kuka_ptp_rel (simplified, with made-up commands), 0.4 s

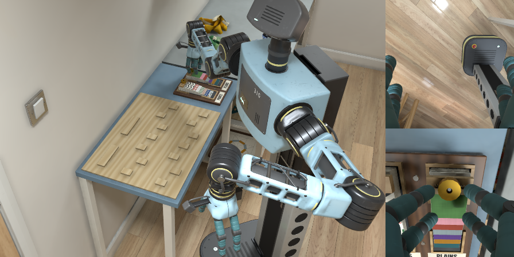R joints -6 37 94 60 4 -97 36, 30 -728 66, -1 0 -100, -63 -78 1, 30, tips 18 -24 131, 19 23 131, -19 23 131, -19 -22 131. L joints 151 79 -130 113 107 -105 122, 384 369 397, 0 0 -100, 0 -100 0, 112, tips 19 66 131, 19 -66 131, -19 -66 131, -19 66 131. Torso joints 788. Base. Camera 676 936 1288, -27 -69 -67, -94 35 2

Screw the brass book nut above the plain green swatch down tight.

R: PTP_REL {A1 -7.77, A2 4.58, A3 -5.65, A4 -7.67, A5 11.50, A6 3.96, A7 -42.42}
R: GRIP(30.2)
